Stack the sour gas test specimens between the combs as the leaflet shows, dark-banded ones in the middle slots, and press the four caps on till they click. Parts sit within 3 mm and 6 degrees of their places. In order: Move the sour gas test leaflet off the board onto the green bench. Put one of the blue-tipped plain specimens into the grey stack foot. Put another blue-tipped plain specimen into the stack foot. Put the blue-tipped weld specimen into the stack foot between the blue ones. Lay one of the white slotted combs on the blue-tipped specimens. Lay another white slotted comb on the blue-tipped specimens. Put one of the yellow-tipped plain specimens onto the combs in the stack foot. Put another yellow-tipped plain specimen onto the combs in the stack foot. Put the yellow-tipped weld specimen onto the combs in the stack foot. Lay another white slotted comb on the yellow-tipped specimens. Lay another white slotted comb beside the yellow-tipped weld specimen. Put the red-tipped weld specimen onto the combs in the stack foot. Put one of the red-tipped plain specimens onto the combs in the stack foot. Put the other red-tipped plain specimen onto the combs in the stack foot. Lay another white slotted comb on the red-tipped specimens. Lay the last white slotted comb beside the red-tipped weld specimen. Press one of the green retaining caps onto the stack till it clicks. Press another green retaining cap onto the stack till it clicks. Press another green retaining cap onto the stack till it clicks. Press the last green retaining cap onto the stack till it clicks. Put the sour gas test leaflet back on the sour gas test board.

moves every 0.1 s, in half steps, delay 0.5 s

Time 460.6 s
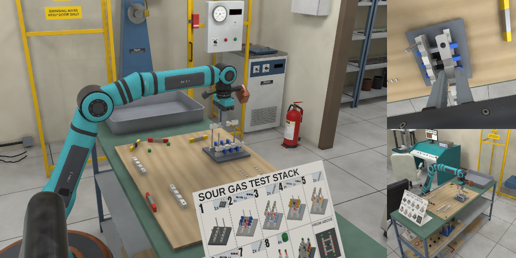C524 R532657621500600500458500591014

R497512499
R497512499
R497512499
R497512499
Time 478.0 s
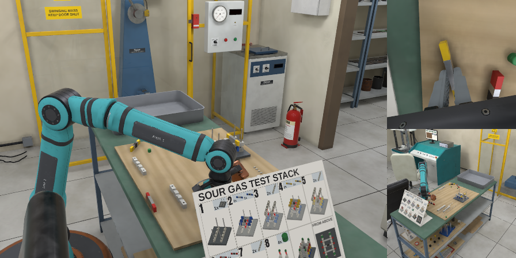C524 R521688490500600500432500573010

R502422537500490500500
R503430567500480500500
R507442594500472500500
R507454618500466500500
R510460633500462500500
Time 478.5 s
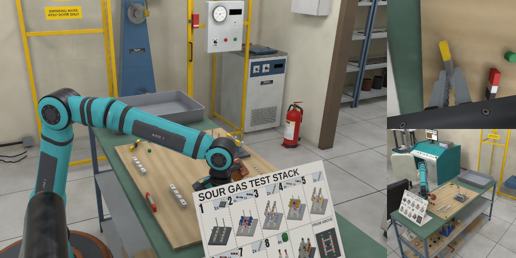C524 R521684490500600500431500573010

R509462642500460500500
R510462643500458500500
R508462644500458500500
R508462644503458501500
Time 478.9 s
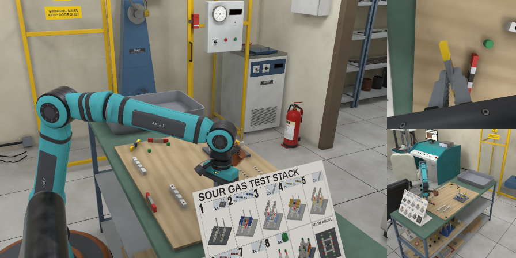C524 R522674500500600500424500565010

R508462644503458501500
R511462645502458499500
R508464644502458499500
R508464644502458499500
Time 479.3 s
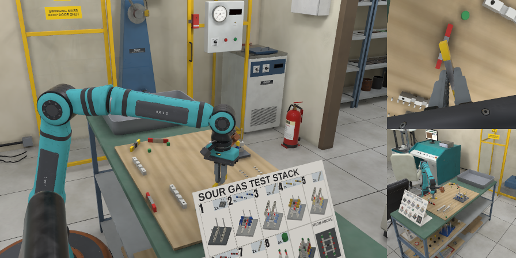C524 R524668522500600499412501547010

R508464644500458500500
R510464643500458500500
R511464645500458500500
R511462645503458501500
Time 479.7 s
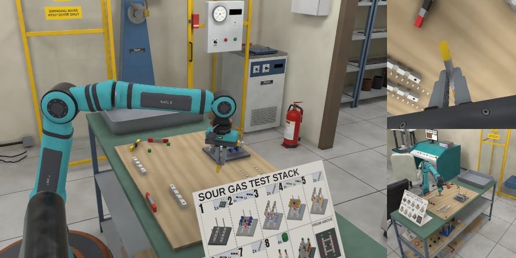C524 R525663545500600499403500526010

R508462644503456501500
R510464643503458501500
R509470642500458500500
R509478635500460500500
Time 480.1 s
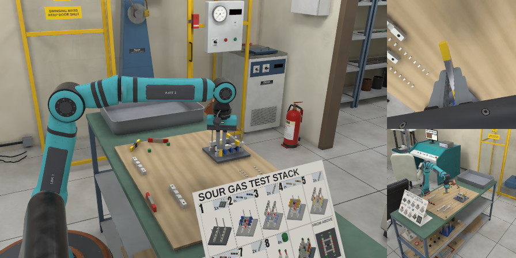C524 R527658567500600499400500503010

R508506620500464500500
R505536599502470499500
R504574569502480499500
R499594540502488499500
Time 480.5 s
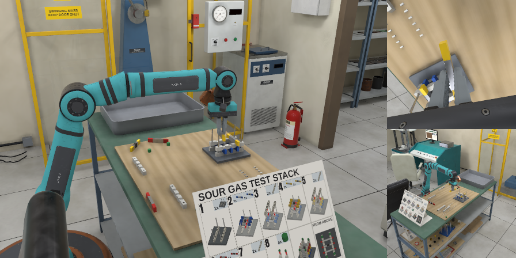C524 R529652590500600500402500480010

R498594519
R498578505
R496548502
hold
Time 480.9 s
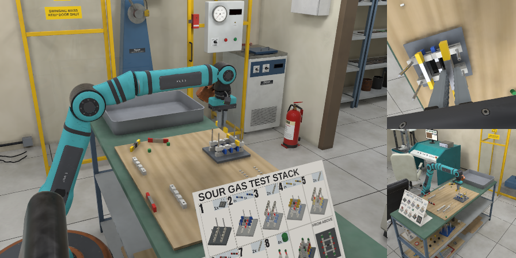C524 R530655609500600499408500462010

hold
R497498499
hold
hold
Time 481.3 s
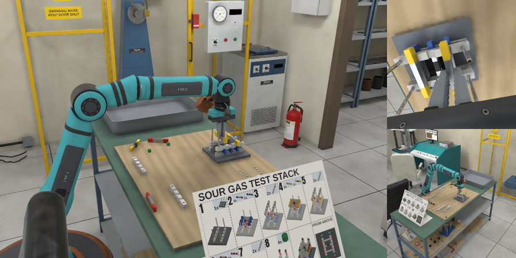C524 R531669612500600500409500458010

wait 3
R496494497
hold
hold
R497496499503500501500
R497496499505500502500
R496496500506500504500
R496496500506500504500
hold
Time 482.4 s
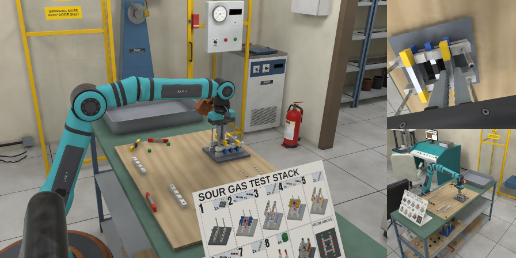C524 R530671612500600500409500458010

hold
R497496499503498501500
hold
hold
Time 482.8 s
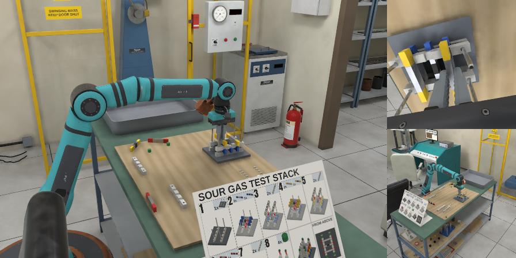C524 R530671612499600502409500458010

hold
hold
R497498499
R497502499
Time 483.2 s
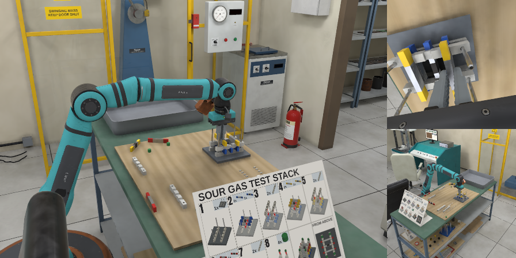C524 R530671612498600504409500458010

R497506499
R497510499
R497510499
R497510499
R497506499
hold
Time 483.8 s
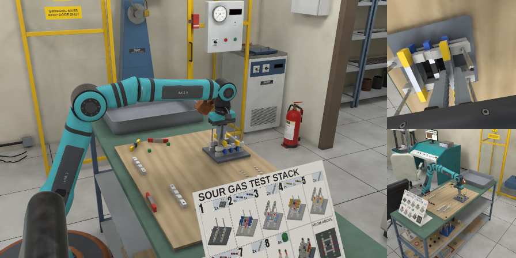C524 R530671612498600504409500457010

R497502499
hold
hold
R497496499
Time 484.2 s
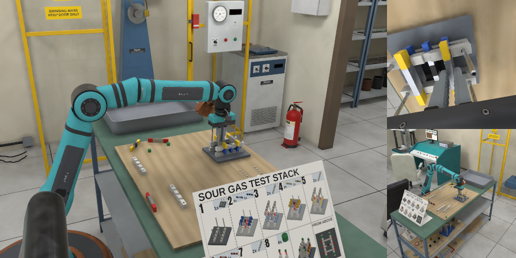C524 R530673612498600504409500458010

hold
hold
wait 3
R497498499500502500512
hold
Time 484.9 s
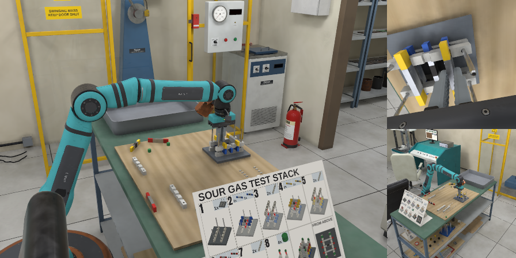C524 R530673612498600504409500458010

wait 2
R497484499
R497462499
R494430501
R487402502
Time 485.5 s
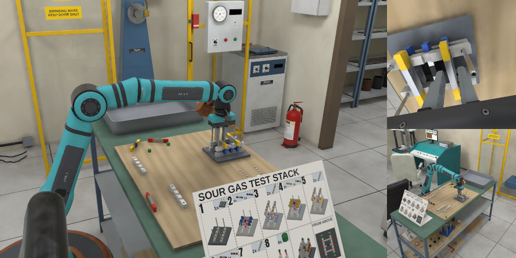C524 R530674612498600504409499458022

R469394504499504498513
R443406509499510498500
R411436513499518498500
R385470519498524501500
R367498523498526501500
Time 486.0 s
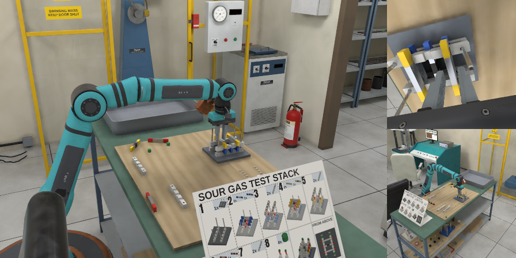C524 R530669612497600504409499458022

R357516525498528501500
R353524525498530501500
R350528524498530501500
R350528524498530501500
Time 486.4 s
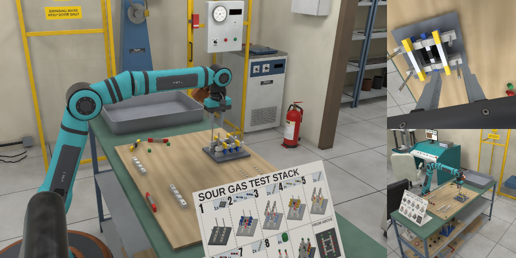C524 R523655614498600504407500462035

R350528524500530500500
R350528524500530500500
R350528524500530500500
R348530525498528501500
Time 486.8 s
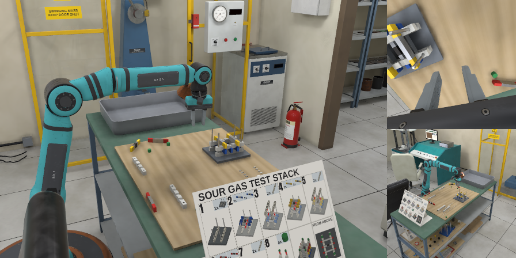C524 R502656617499600503403499476035

R351528526497528499500
R351528526497528499500
R351528526500530500500
R359530525500528500500
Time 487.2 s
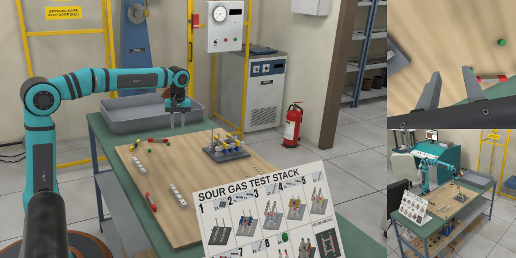C524 R479661621499600502400499493035

R375530521500526500500
R401534516500520500500
R434540509
R462538505501506502500
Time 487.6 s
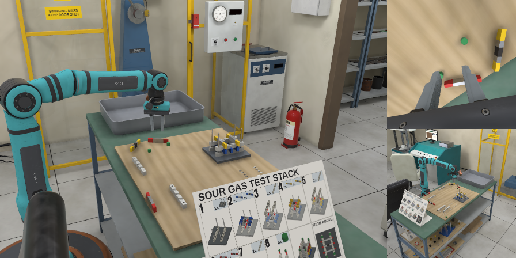C524 R456666625500600500400500509035

R481526502
hold
hold
hold
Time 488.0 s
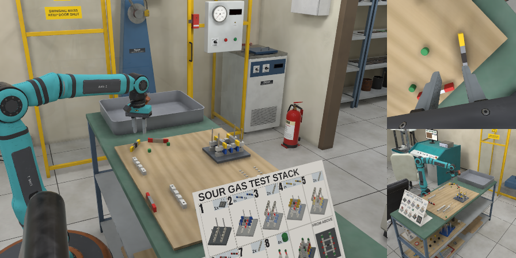C524 R436671629501600500403501523035

hold
R496512495
R493526494
R492544493
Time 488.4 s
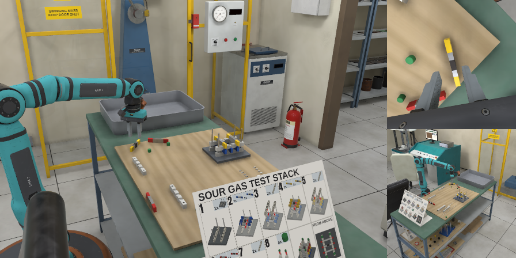C524 R432676630500600500403500526035

R493552494
R496550495
R497540499
R497526499
hold
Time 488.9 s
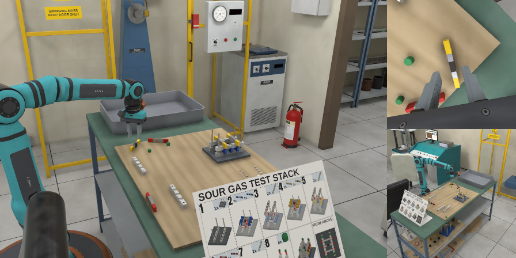C524 R431678629500600500403500526035

hold
hold
R497498499500500500466
hold
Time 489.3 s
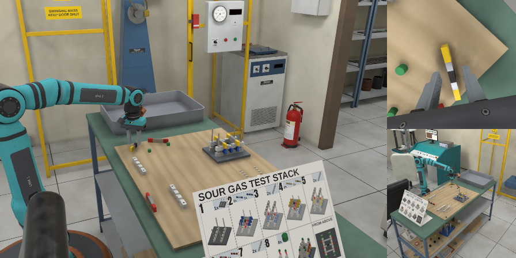C524 R431686629500600500403500526035

hold
hold
R499494498
R499474498
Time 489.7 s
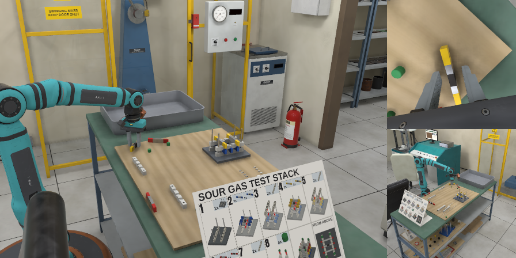C524 R431688629500600500403500526035

R504450498
R516428497502496499500
R537418494502492499500
R570422489500486500500
R599432484499482498500
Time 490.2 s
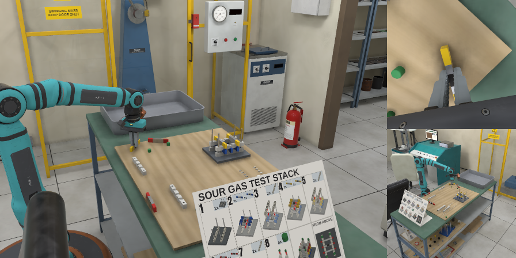C524 R431688629500600500403500526010

R622442482499478498500
R634448479499476498500
R640450478499474498500
R644450476499472498500
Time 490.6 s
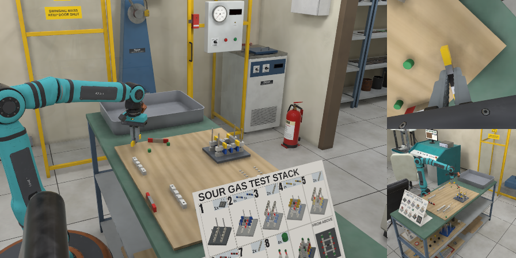C524 R433679628500600500403500524010

R645450478499472498500
R645450478499474498500
R645450478500474500500
R645452478500474500500
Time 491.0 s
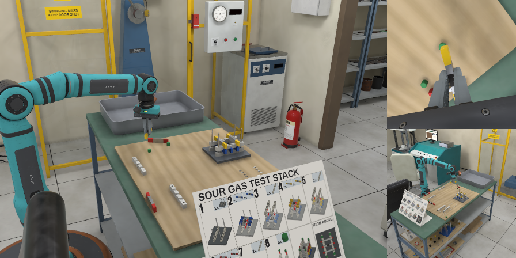C524 R450670626500600501401500513010

R645454478499472498500
R646458477499472498500
R646464477499472498500
R648472476499472498500
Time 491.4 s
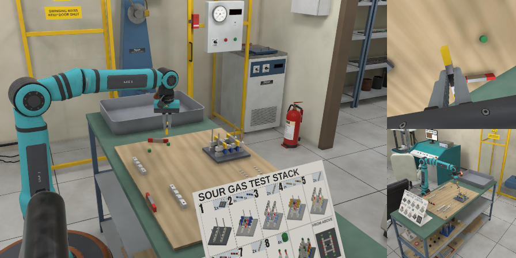C524 R473662623500600500400500498010

R648480476499472498500
R647490475499474498500
R636510478499476498500
R619536481500478500500
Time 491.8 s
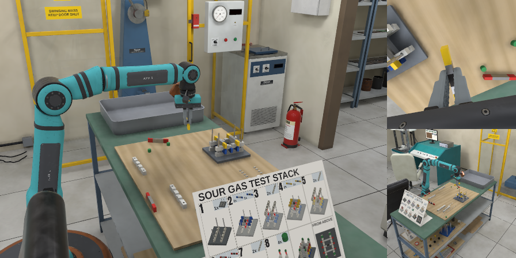C524 R496655620500600501401500484010

R588566485500484500500
R559588490500488500500
R531590494
R512576497
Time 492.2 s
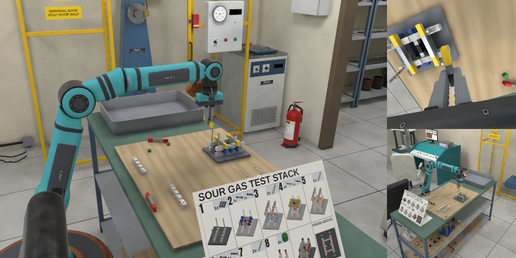C524 R520652617500600500405500469010

R501550497
hold
hold
R497498499
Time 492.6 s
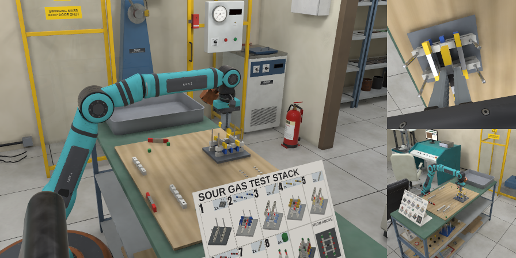C524 R536661614499600500409499459010

hold
hold
R497498499
R497500499
